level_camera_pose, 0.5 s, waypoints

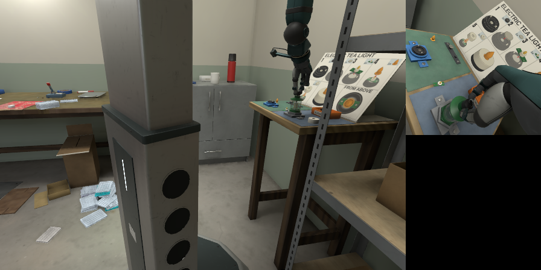R 398 126 855, 0 100 0, 81 0 59, 13, tips 16 26 124, 16 64 125, 7 45 69. Base. Camera 1034, 1 36 93, 100 -2 0
R600532464500600500581500559013t500500500i500500500m500500500 B500500500

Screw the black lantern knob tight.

R600532464500600500581500559000t490512499i510489499
